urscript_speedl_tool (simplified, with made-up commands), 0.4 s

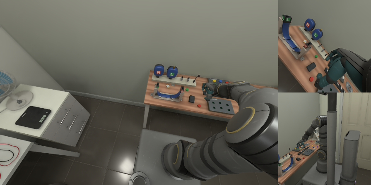R 372 525 338, 0 100 0, 6 0 100, 31, tips 13 9 93, 13 68 93, 5 37 63. Base. Camera 1475, 0 83 55, 100 0 0

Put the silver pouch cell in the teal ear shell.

speedl(in_tool([0.137, 0.200, 0.013, 0.00, -0.01, -0.45]), a=5)
rq_move(193)
set_thumb([0.000, 0.027, -0.003])
set_index([0.004, -0.026, -0.008])
set_middle([-0.001, 0.002, -0.006])
set_base([0.000, 0.000, 0.000])
